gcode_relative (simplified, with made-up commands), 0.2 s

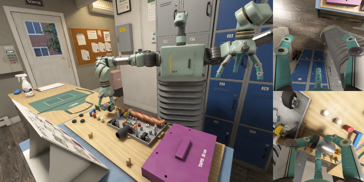R 334 -457 73, 0 0 -100, -42 -91 0, 40, tips 0 -25 145, 25 14 147, -26 14 146. L 344 223 288, 0 0 -100, 21 -98 0, 142, tips 0 82 147, 71 -41 147, -71 -41 147. Base. Camera 1006 -72 445, -91 -25 -34, -24 97 -7

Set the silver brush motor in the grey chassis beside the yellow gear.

T1 G91 G1 X14.8 Y39.9 Z28.1 A0.0 B0.0 C0.0 S24.9
T2 G91 G1 X-0.3 Y-0.1 Z0.1
